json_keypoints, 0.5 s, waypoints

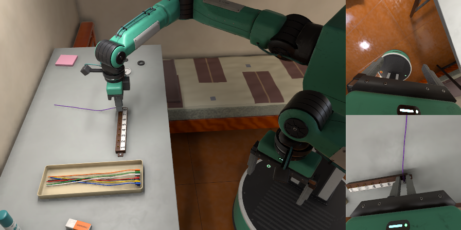R 469 -634 36, -1 0 -100, -71 -71 1, 15. L 497 -66 150, 0 0 -100, 0 -100 0, 110. Camera 926 -7 702, -56 -47 -69, -65 76 1
{"right": {"points": [470.0, -633.4, 155.7, 481.7, -621.4, 35.6, 456.7, -646.4, 35.9]}, "left": {"points": [497.2, -66.5, 269.7, 496.9, -131.2, 149.5, 496.9, -1.2, 149.8]}}

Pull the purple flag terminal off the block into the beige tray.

{"right": {"points": [468.3, -632.9, 151.7, 476.2, -626.9, 31.7, 461.7, -641.3, 31.8]}, "left": {"points": [496.5, -67.0, 269.9, 496.4, -131.8, 149.8, 496.4, -1.8, 150.0]}}
